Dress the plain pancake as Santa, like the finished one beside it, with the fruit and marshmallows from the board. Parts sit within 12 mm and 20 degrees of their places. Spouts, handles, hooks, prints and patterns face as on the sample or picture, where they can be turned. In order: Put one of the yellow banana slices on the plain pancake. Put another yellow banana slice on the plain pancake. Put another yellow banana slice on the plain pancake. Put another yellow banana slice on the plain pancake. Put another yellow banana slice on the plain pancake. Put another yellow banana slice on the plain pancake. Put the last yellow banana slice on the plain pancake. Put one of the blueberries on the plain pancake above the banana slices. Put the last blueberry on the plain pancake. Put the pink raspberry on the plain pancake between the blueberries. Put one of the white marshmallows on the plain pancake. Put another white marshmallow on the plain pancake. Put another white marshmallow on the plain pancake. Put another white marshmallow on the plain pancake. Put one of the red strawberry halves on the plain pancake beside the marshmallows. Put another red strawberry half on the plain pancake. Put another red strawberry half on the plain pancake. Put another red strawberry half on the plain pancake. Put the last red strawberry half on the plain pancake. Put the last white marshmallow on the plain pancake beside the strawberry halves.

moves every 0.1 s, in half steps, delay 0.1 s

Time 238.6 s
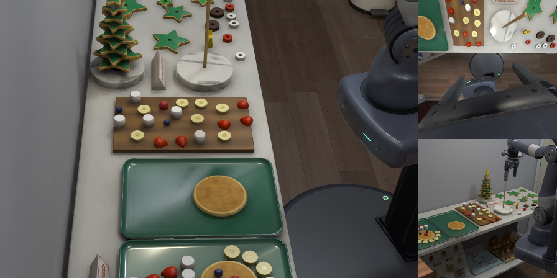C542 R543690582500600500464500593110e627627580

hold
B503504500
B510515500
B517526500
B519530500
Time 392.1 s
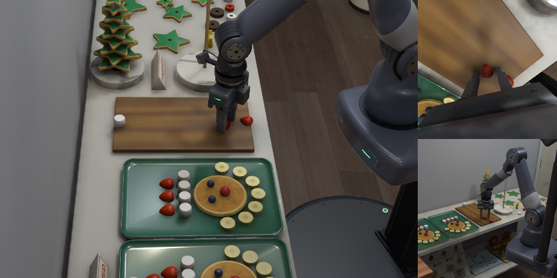C542 R523764549500600500547500588040e576642558

R501498502
R501498502500500500486
hold
hold
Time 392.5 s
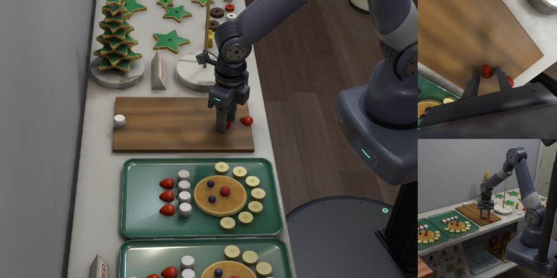C542 R523764549500600500547500588030e576642558

hold
hold
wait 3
R502482500
R500464500
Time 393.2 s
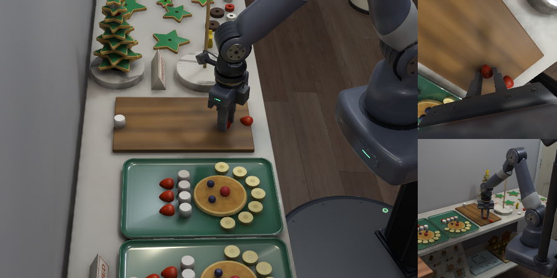C542 R523764549500600500547500588026e577641558

R500472500
hold
hold
R500482500
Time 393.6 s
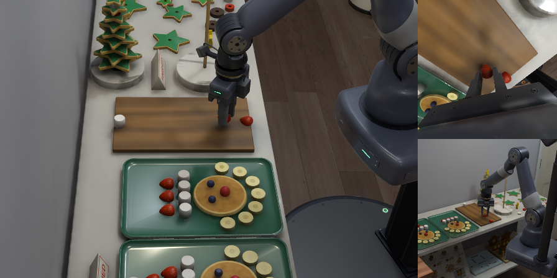C542 R523759549500600500547500588026e579640558

R500464500
R497454495500494500500
R491454485500490500500
R478462465500486500500
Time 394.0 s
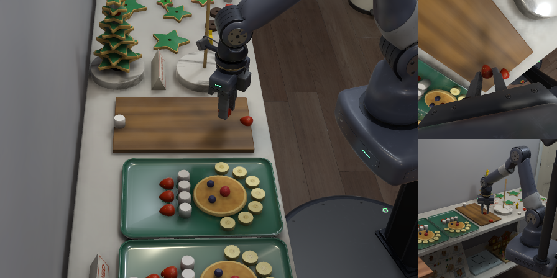C542 R522752548500600500544500590026e584637559

R466476448500482500500
R457490433500482500500
R453498424500482500500
R452500422500482500500
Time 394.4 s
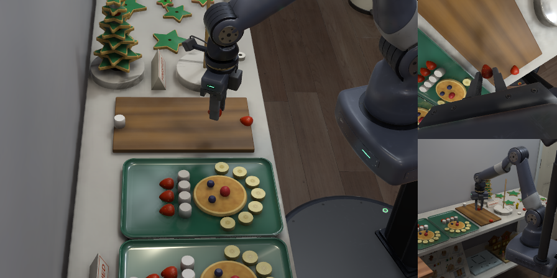C542 R514747535500600500532500595026e579641552

R450500421500482500500
R451500424498482500500
R451500426498482501500
R451500424500482502500
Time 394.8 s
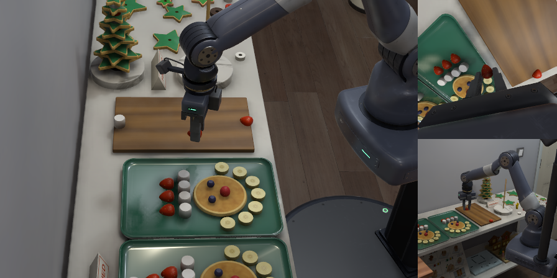C542 R503747518501600500519500598026e570649544

R452506422500482500500
R452528422500482500500
R451552424498482501500
R456546431498482501500
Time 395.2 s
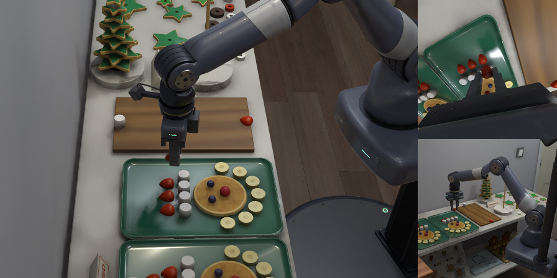C542 R492752500500600501505499600026e560663533

R462528439500482502500
R474514456500484502500
R484512475498488500500
R492506490498494500500
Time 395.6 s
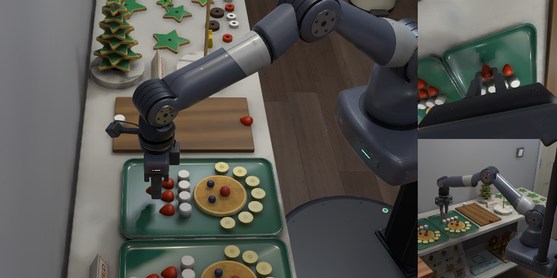C542 R485758488500600501492499600026e555675527

hold
hold
hold
hold
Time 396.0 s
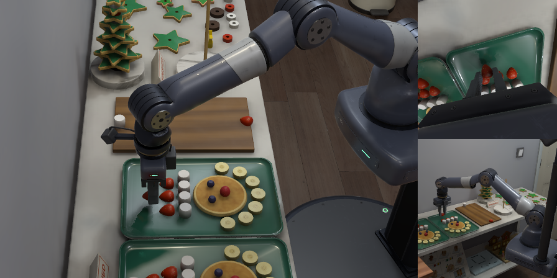C542 R484759487500600500491500600026e554676527

hold
hold
R501496502
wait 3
R500510502
R500522502
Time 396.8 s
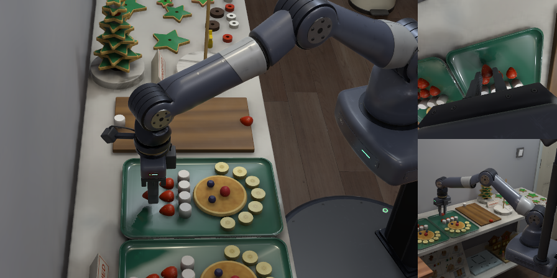C542 R484759487500600500491500600026e554676527

R501528502500502500500
R501526502
R501518502
R502508500500500500504
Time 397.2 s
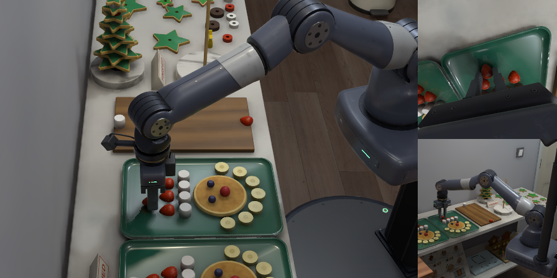C542 R484765487500600500491500600026e553678526

R502502500
hold
hold
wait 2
R501482502
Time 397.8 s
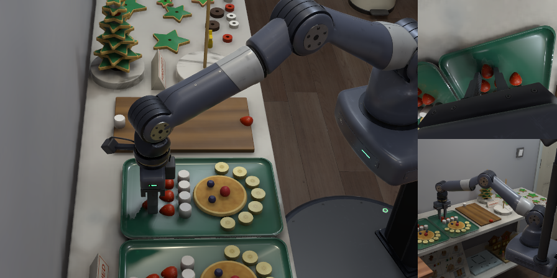C542 R484765487500600500491500600030e553679526

R503464503
R508452510500504502500
R513454520500510502510
R529462538500514500500
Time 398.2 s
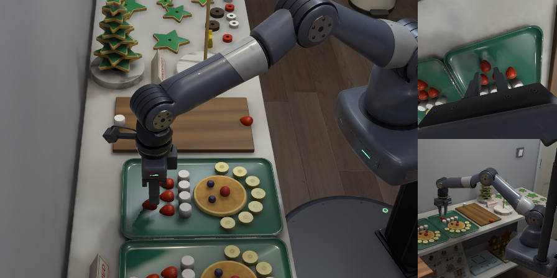C542 R485757489500600500495500600035e556672528

R545472557500516500500
R559484575500516500500
R566494583500516500500
R569496586500516498500
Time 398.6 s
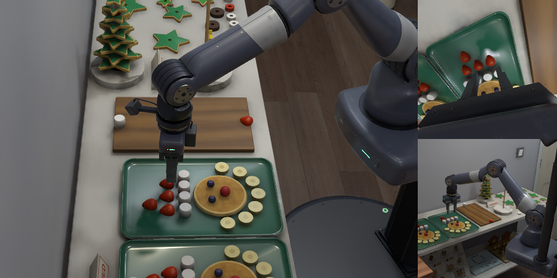C542 R497754504499600500507500600040e565656537

R571496586500518498500
R569498586500518500500
R569498586500516500500
R569498586500516498500
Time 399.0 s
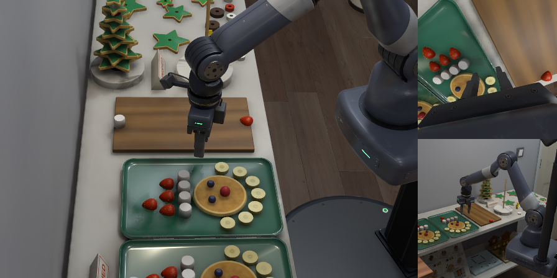C542 R512753523499600500520501598040e575644547

R569498584500516498500
R569498586502516500500
R567498583502516500500
R563506578500518498500
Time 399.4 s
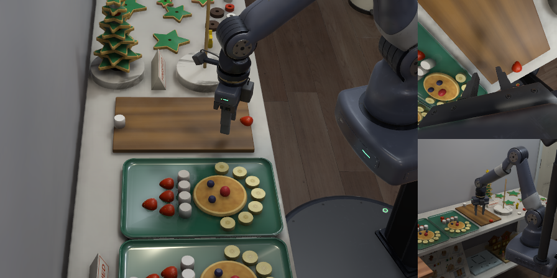C542 R527753541499600500532500595040e586637556

R553514567500516498500
R539516549500514500500
R527512532500512500500
R513506516
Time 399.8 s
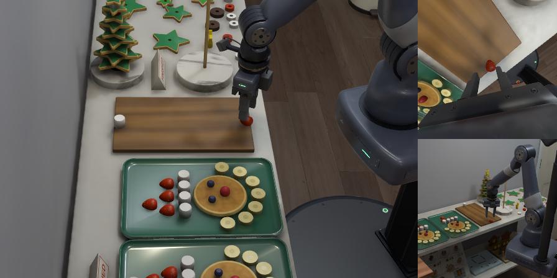C542 R536757553500600499543501590040e590634561

hold
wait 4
R500500500
hold
R500500500
